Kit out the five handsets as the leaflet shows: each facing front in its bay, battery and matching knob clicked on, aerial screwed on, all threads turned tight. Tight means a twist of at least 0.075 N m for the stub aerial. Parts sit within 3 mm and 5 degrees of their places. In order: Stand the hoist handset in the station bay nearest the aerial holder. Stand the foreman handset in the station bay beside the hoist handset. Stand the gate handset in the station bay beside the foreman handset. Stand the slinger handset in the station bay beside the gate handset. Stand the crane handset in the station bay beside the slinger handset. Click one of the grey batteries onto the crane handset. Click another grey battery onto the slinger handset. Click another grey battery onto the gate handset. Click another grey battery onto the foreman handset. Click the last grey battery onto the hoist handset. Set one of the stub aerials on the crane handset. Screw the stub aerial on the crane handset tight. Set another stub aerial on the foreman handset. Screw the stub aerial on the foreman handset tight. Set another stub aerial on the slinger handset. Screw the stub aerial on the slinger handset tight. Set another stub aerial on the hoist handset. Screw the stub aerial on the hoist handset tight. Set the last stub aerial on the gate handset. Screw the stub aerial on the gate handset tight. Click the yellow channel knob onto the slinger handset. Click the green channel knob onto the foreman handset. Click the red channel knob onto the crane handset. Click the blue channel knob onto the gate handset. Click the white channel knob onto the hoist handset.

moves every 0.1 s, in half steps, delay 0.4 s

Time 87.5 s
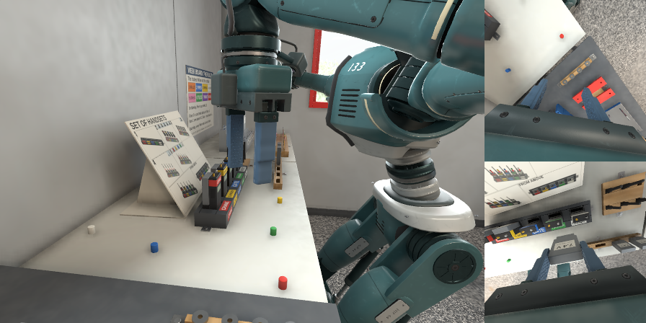C515 R498525487500600499513501599055e554488540 L504529329500600500544500410066e560497286

R481592445
R504582465
R517562483
R514532496
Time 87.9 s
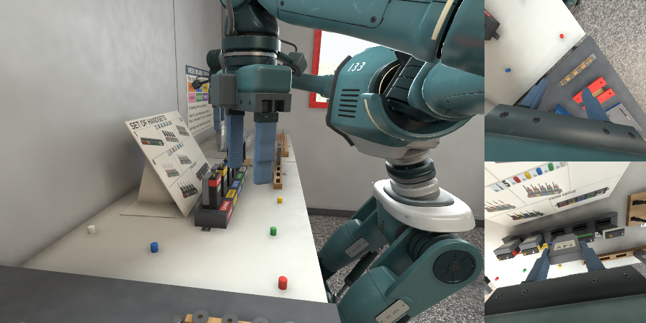C515 R482535467500600500513500599055e535489523 L504529329500600500544500410066e560497286

hold
R500502500
hold
hold
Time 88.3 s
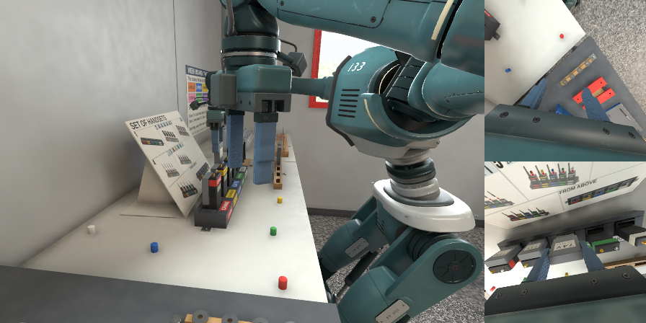C515 R483551461500600499513501599055e530495519 L504529329500600500544500410066e560497286

hold
R511498499
R517500499
R511508499
R504520500
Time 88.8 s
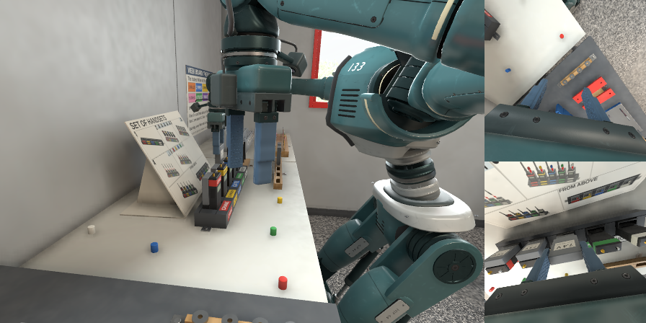C515 R483551461500600499513501599055e531496519 L504529329500600500544500410066e560497286

R500526500
R500526500
R500526500
R500528500
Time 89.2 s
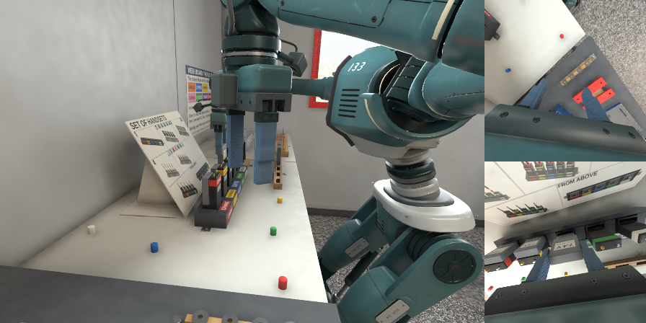C515 R485552460499600499513501599055e531496521 L504529329500600500544500410066e560497286

R500528500
R500530500
R500532500
R500532500
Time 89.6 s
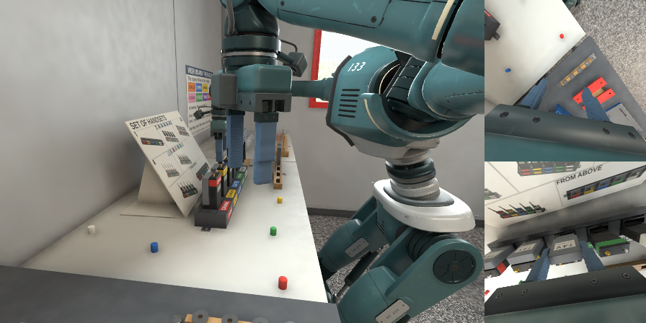C515 R485558460500600499513501599055e531499520 L504529329500600500544500410066e560497286

R501528502
R501520502
R500506500
R500494500
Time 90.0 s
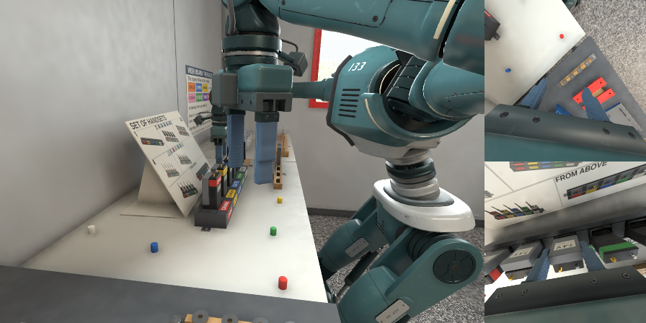C515 R485562460499600499513501599055e531501520 L504529329500600500544500410066e560497286

R502492499
hold
R500494500
hold
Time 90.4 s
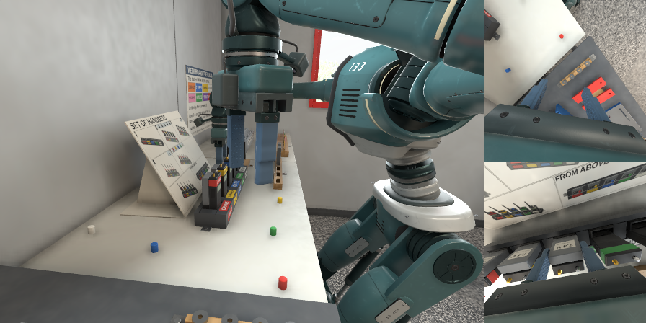C515 R485563460499600499513501599055e531502520 L504529329500600500544500410066e560497286

hold
hold
R500504500
R500508500500500500512
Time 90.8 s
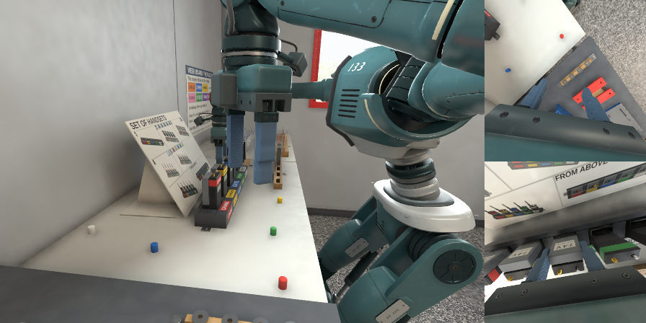C515 R485563460500600499513501599055e531502520 L504529329500600500544500410066e560497286

R500506500
hold
hold
R500496500
R500472500
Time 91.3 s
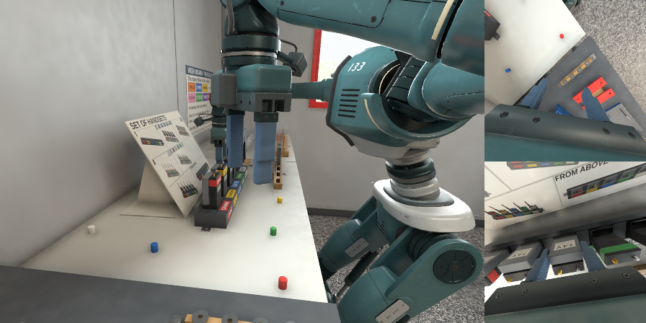C515 R485563460499600499513501599061e531502520 L504529329500600500544500410066e560497286

R502444504
R511428515
R523426531
R543440559
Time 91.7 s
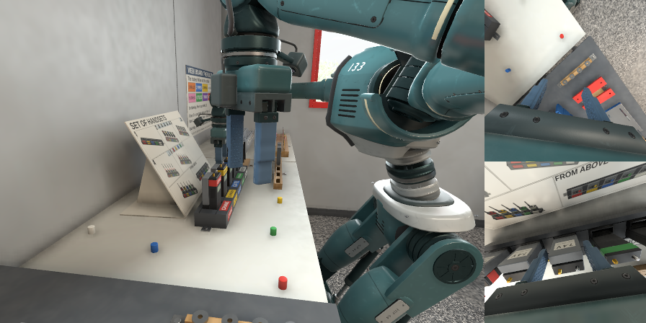C515 R485562460500600499513501599067e531502520 L504529329500600500544500410066e560497286

R561462584e571478571
R573482599
R576494601
R576502601
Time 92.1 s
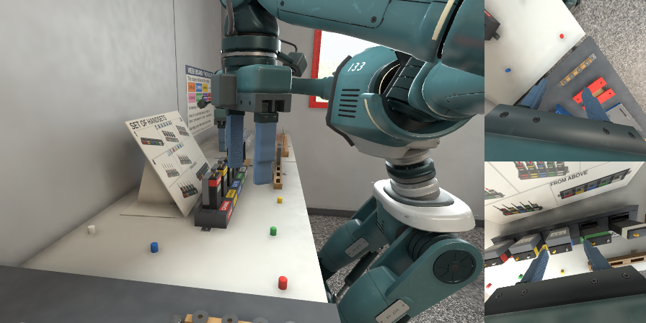C515 R489547466499600499513501599067e534496524 L504529329500600500544500410066e560497286

R575506604
R575510604
R577512603
R576514601
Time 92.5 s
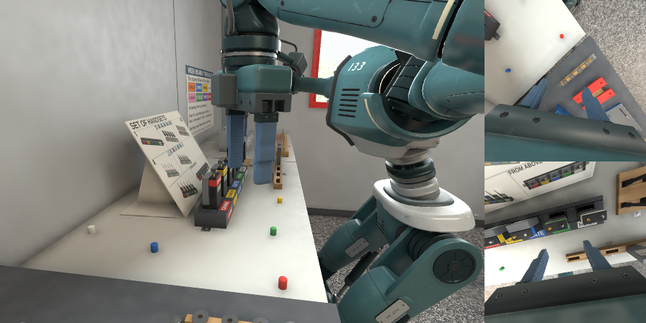C515 R504543487499600499513501599067e553494541 L504529329500600500544500410066e560497286

R574516602
R573518600
R573522599
R566530589
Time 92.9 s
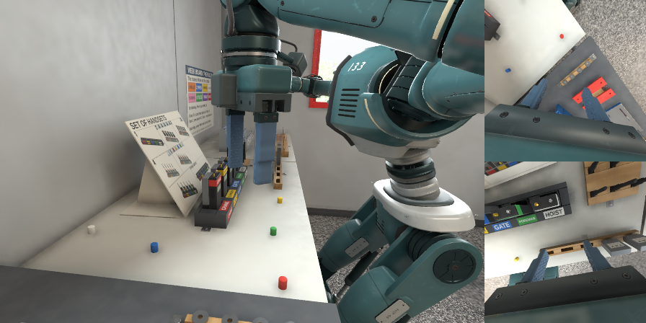C515 R521545510499600499513501599067e580497551 L504529329500600500544500410066e560497286

R555538576e574510483 Le502500499
R534544548
R515544522
R505528506
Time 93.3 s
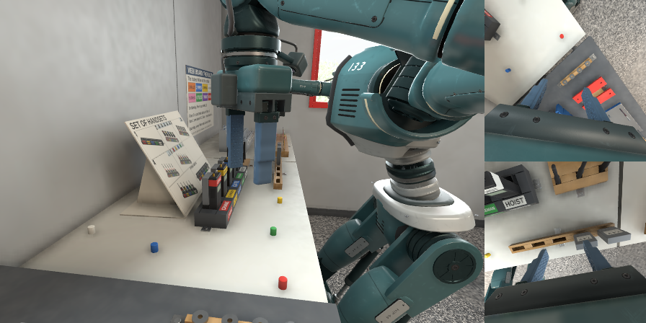C515 R537550532499600500513501599067e608500551 L504529329500600500544500410066e560497286

hold
hold
R499522498
R499542498
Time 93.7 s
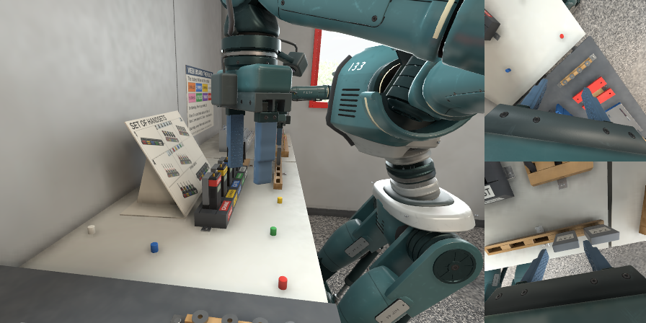C515 R543559541499600500513500599067e619501549 L504529329500600500544500410066e560497286

R500544500
R500534500
R500518500
R500506500
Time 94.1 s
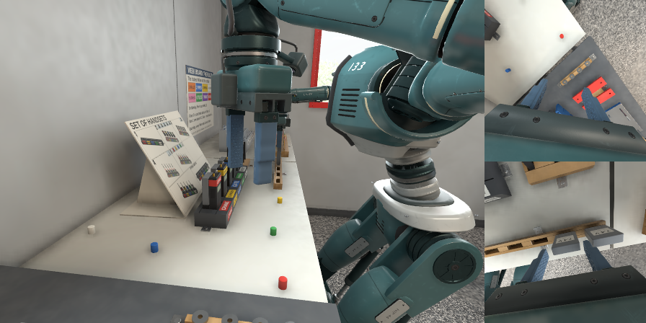C515 R543563541499600500513500599067e619501549 L504529329500600500544500410066e560497286

hold
R500500500500500500460
R500500500500500500460
R500500500500500500460
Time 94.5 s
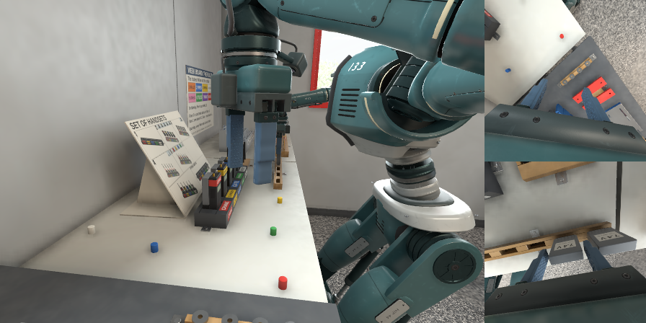C515 R543569541499600500513500599067e617501549 L504529329500600500544500410066e560497286

R500500500500500500490
R500500500500500500490
R500500500500500500490
hold
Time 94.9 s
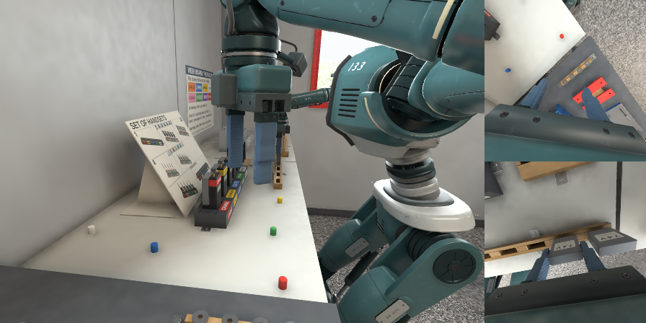C515 R543569541499600500513500599056e617501549 L504529329500600500544500410066e560497286

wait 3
R500470500
R497436499
R489406492
R477390484
R458390471
R440398457
R424414445
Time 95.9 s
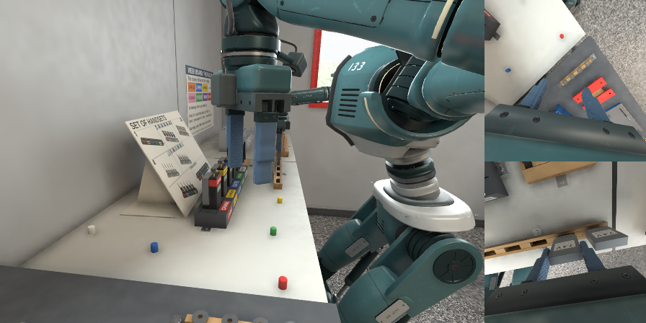C515 R543562541499600500513500599055e618500549 L504529330500600500544500410066e560497286

R413430437
R407448429500502500500e376468494
R403464424
R401478420
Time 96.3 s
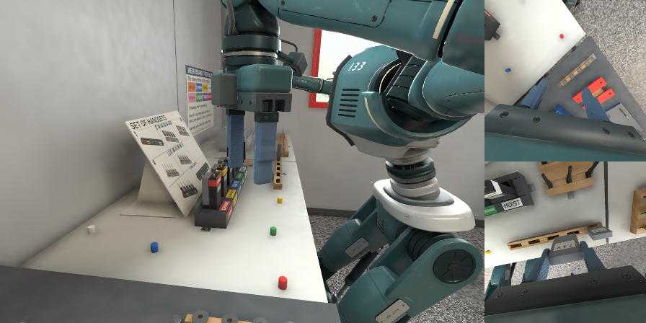C515 R535538535499600500513500599055e607499552 L504529330500600500544500410066e560497286

R402492418
R404506417
R408522417
R416542415
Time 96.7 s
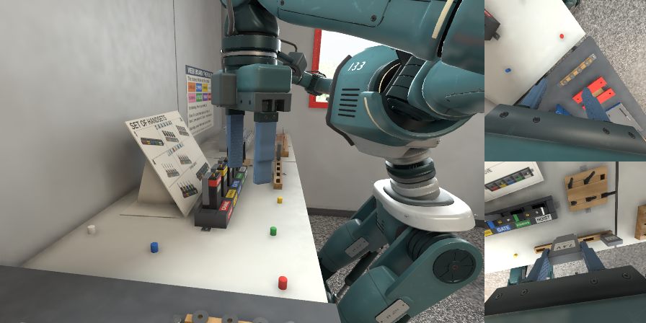C515 R515526519500600500514500599055e580493551 L504529330500600500544500410066e560497286

R429562418
R454580431
R484592446e469528477
R507582468
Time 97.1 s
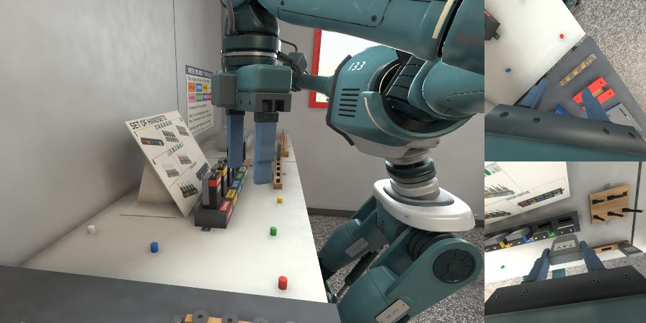C515 R494527501500600500514500599055e555490541 L504529329500600500544500410066e560497286

R517558485
R514532496
hold
hold
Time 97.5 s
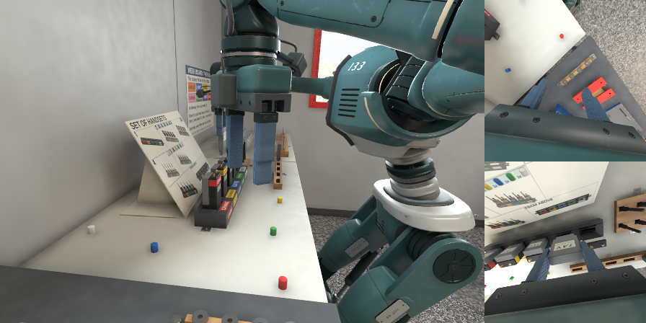C515 R483543485500600500514500599055e542495532 L504529329500600500544500410066e560497286

hold
hold
hold
R501500502
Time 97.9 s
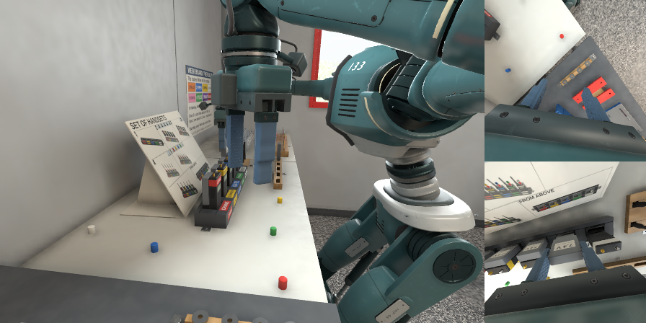C515 R486551483499600499514501599055e543498533 L504529330500600500544500410066e560497286

hold
hold
R500500500
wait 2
R508500498
R514502498
R510508498
R504518498
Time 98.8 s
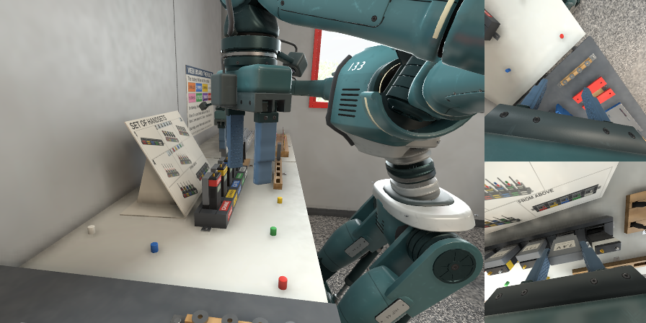C515 R486552483499600499514501599055e543498533 L504529329500600500544500410066e560497286

R500524500
R500526500
R500528500
R500528500
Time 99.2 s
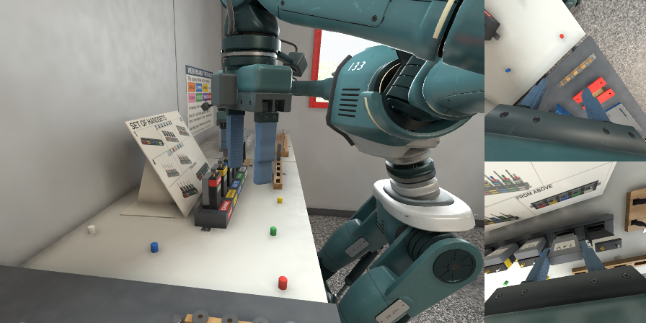C515 R488552483499600499514501599055e544499534 L504529329500600500544500410066e560497286

R500528500
R500530500
R500532500
R500534500
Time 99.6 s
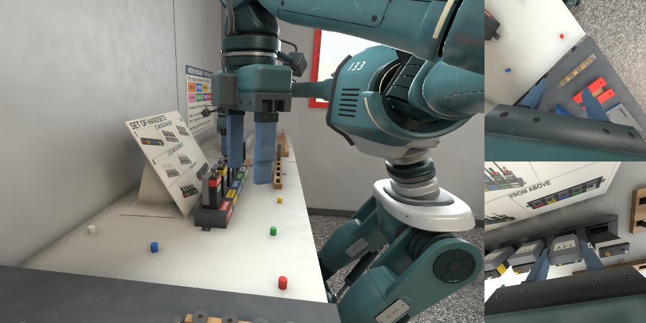C515 R488558483499600499514501599055e544501534 L504529329500600500544500410066e560497286

R500528500
R501520502
R500508500
R500494500
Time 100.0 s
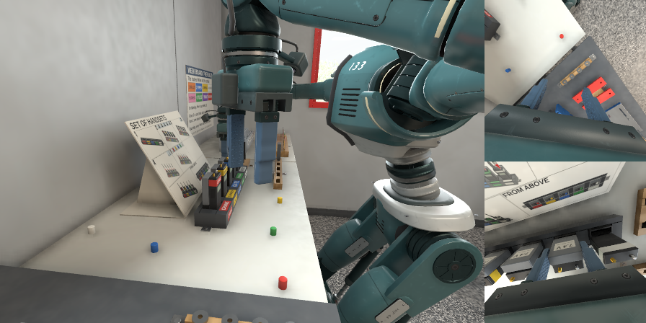C515 R488563483499600500514500599055e543503534 L504529329500600500544500410066e560497286

R500492500
hold
hold
hold
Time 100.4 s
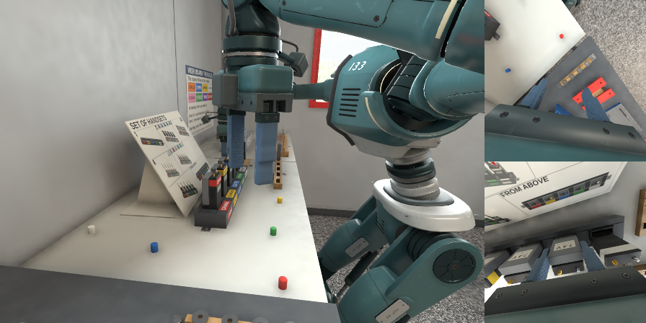C515 R487563483499600500514501599055e543504534 L504529329500600500544500410066e560497286

hold
hold
R500502500
R500508500500500500512
hold
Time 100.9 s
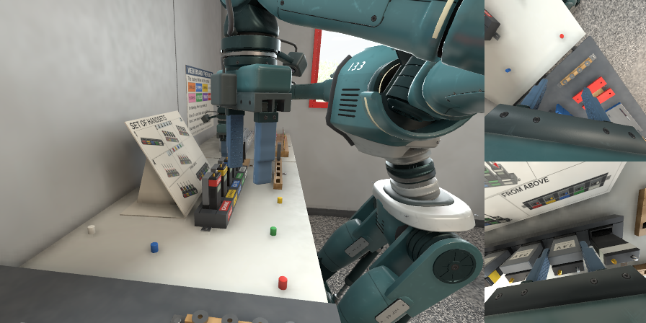C515 R488563483499600499514501599055e544503534 L504529329500600500544500410066e560497286

hold
hold
R502496499
R502474499
R502448504
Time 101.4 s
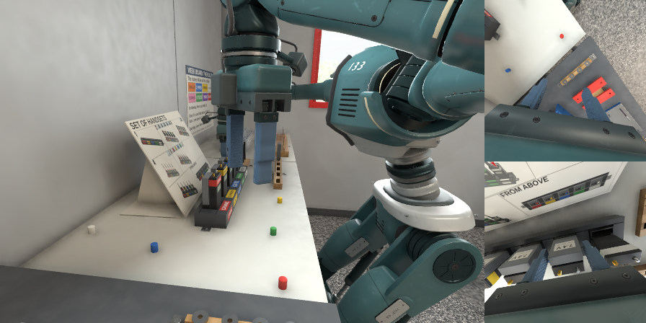C515 R487564483499600499514501599067e544504534 L504529329500600500544500410066e560497286

R508432512
R518428525
R539446550
R557468575
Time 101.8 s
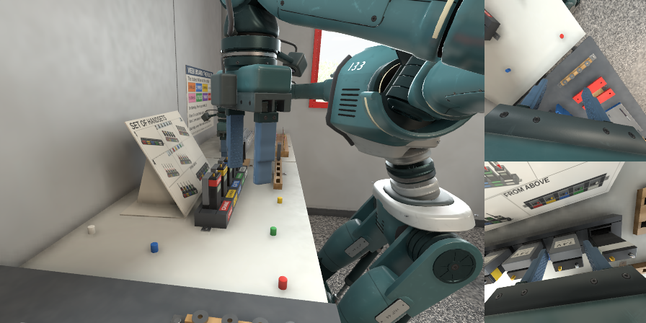C515 R488560483499600499514501599067e544503534 L504529329500600500544500410066e560497286

R566488589
R570500593e602500549
R573510596e607500540
R572514597
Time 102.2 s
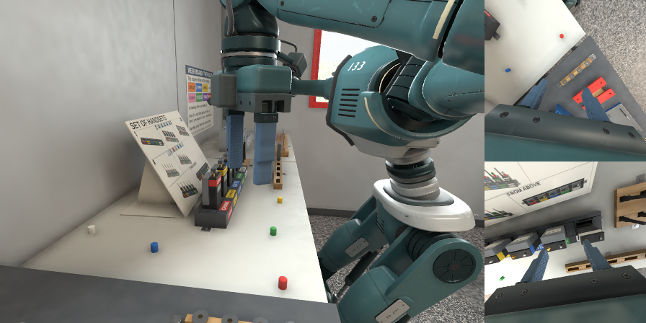C515 R494547491499600500514501599067e550498539 L504529329500600500544500410066e560497286

R571518595
R571518595
R573518594
R573520594
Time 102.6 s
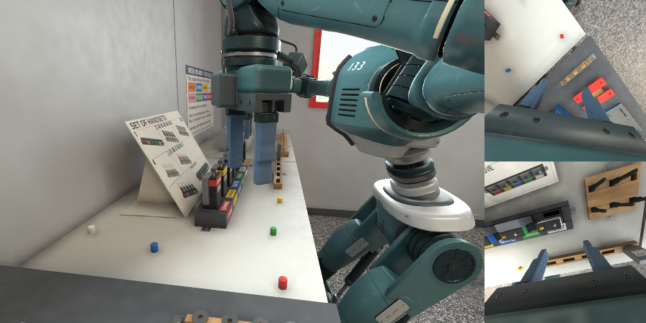C515 R510547512499600500514501599067e572497549 L504529329500600500544500410066e560497286

R571522595
R570522593
R568524590
R562524581e558502486
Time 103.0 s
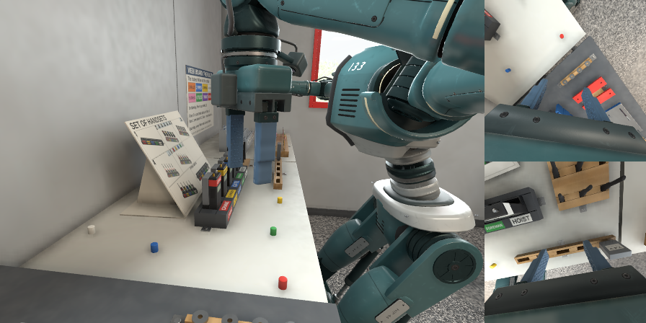C515 R525551533499600500514501599067e596500553 L504529329500600500544500410066e560497286

R546522560e540504490
R529520537e522502494
R513512518e508500498
Re503500501
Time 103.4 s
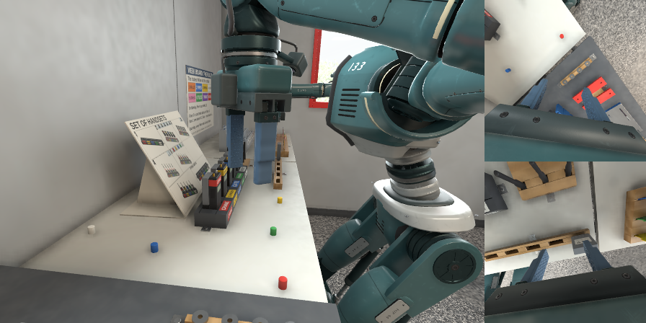C515 R541556554499600500514500599067e615500550 L504529329500600500544500410066e560497286

hold
hold
R500522500
R500542500
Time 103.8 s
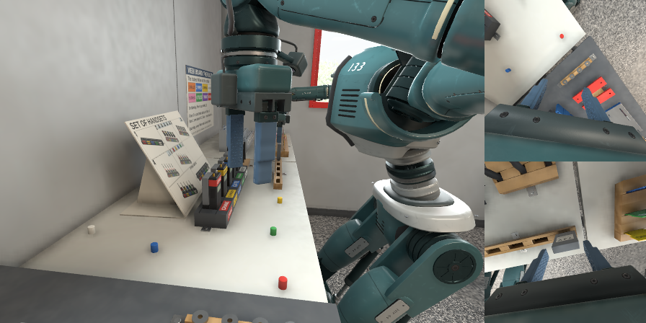C515 R546560561499600500514500599067e621500548 L504529329500600500544500410066e560497286

R500542500500498500500
R499532498
R499520498
hold
hold
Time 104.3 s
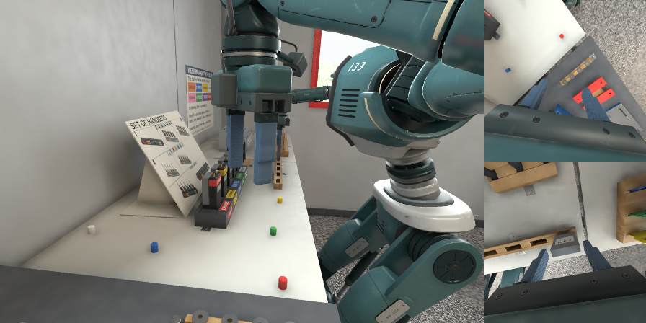C515 R546564561499600500514500599067e620500548 L504529329500600500544500410066e560497286

R500498500500500500460
R500500500500500500460
R500500500500500500460
R500500500500500500490
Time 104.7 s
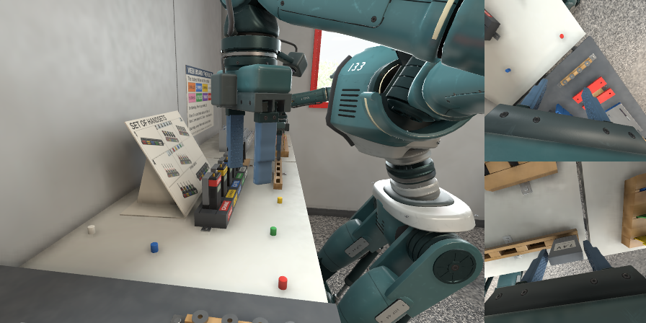C515 R546569561499600500513500599067e619500548 L504529329500600500544500410066e560497286

R500500500500500500490
R500500500500500500490
hold
hold
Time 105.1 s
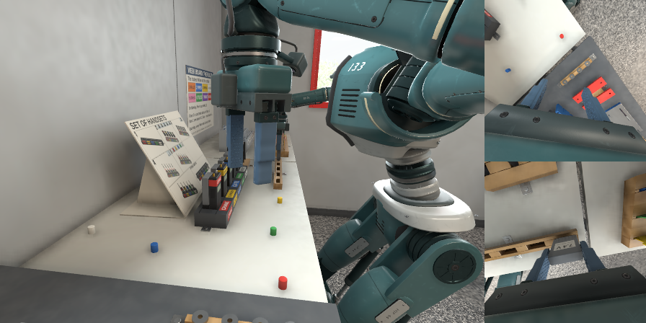C515 R546569561499600500513500599055e619500548 L504529329500600500544500410066e560497286

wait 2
R500474500
R496448497
R480436485
R459434473
R436430457
R422430446
R414436439
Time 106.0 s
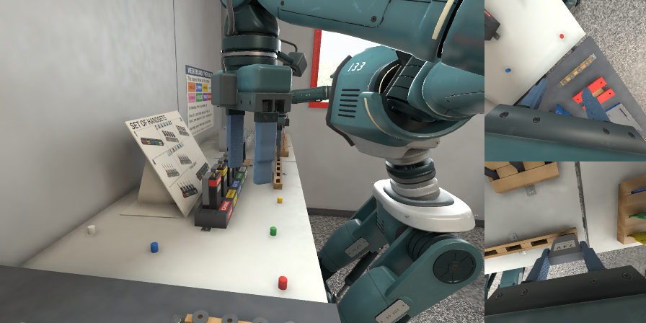C515 R545561560499600500513500599055e620500548 L504529329500600500544500410066e560497286

R412440435
R411446433e397488502
R411450431500502500500e395482494
R409456428e394476486
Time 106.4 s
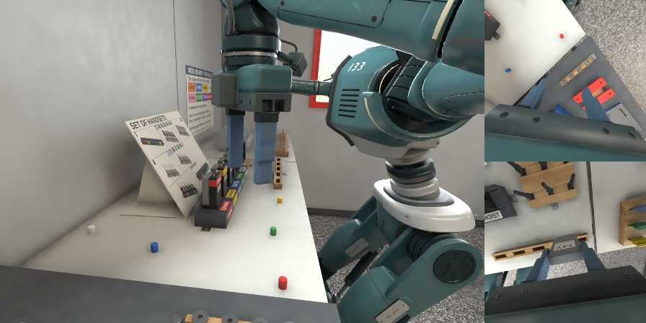C515 R530546550499600500513500599055e608500551 L504529329500600500544500410066e560497286

R407464424e392482477
R408476421e394480468
R414492419e403484462
R426512422
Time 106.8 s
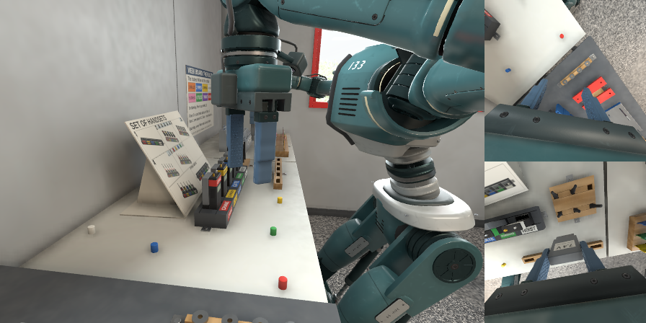C515 R511534535500600500514500599055e586497552 L504529330500600500544500410066e560496286

R444538427
R474568444
R497586461
R512578479
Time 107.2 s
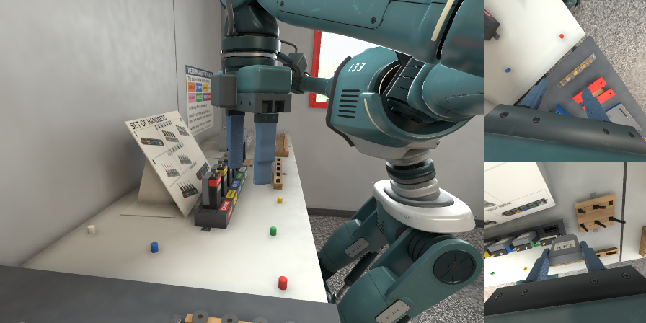C515 R491531517500600500514500599055e562493545 L504529329500600500544500410066e560497286

R518558492
R512530497
R504508500
hold
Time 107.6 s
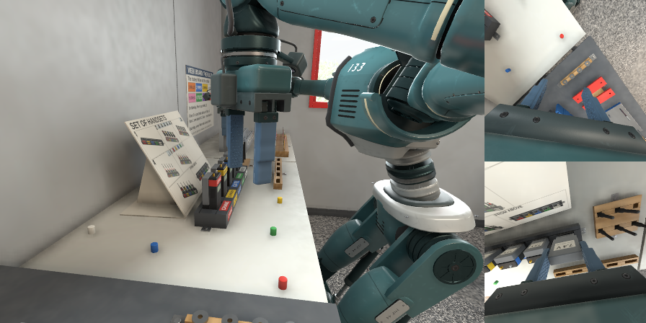C515 R487546506500600500514500599055e553497541 L504529330500600500544500410066e560497286

hold
R508500498
R514502498
R511508499
R504518500
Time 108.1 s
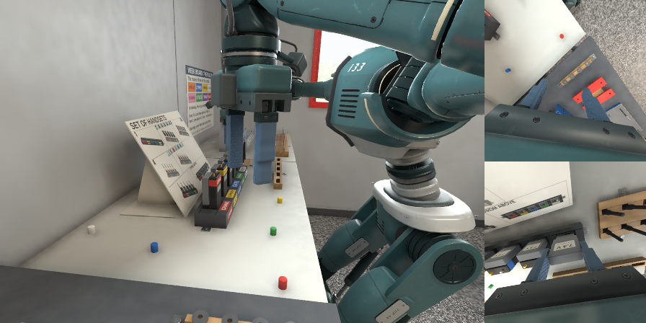C515 R489551505499600500514501599055e555500542 L504529329500600500544500410066e560497286

R502524499
R500526500
R500528500
R500528500
